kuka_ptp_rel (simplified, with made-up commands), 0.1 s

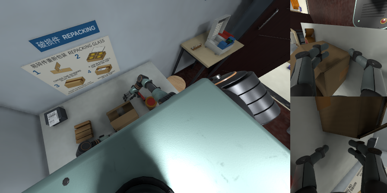R joints 18 3 53 48 -77 -105, 486 -100 74, 0 70 -72, 0 72 70, 50, tips 0 -34 145, 12 33 147, -12 32 147. L joints -24 6 96 51 -77 -102, 262 108 73, 0 -69 -72, 0 72 -69, 50, tips 0 34 145, 12 -33 146, -12 -33 146. Torso joints 880. Base. Camera 104 -34 860, 37 -24 -90, -54 -84 0

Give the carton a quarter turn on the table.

R: PTP_REL {A1 -0.91, A2 0.06, A3 1.31, A4 0.01, A5 -0.27, A6 0.31}
R: GRIP(50.0)
L: PTP_REL {A1 0.72, A2 -0.03, A3 -0.41, A4 -0.06, A5 -0.24, A6 0.19}
L: GRIP(50.5)
